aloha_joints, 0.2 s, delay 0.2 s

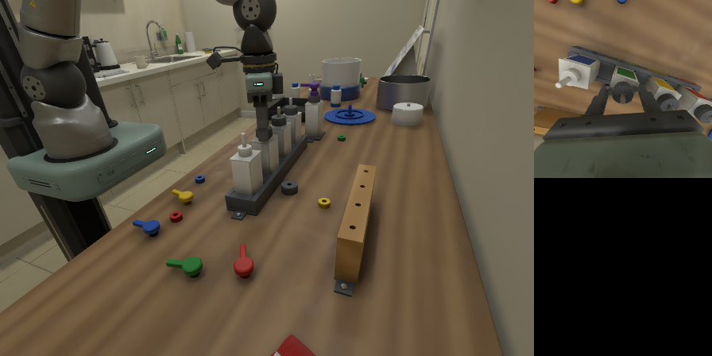R joints -12 23 1 111 0 46 -8, 497 104 128, 0 0 -100, -35 93 0, 56. Torso joints 492. Base. Camera 730 -422 330, -35 80 -49, 93 37 -7
[-0.207, 0.409, 0.018, 1.937, -0.005, 0.797, -0.136, 0.51, 0.492, 0.000, 0.000, 0.000]

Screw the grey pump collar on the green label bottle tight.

[-0.030, 0.419, 0.232, 1.937, -0.125, 0.800, -0.981, 0.51, 0.492, 0.000, 0.000, 0.000]
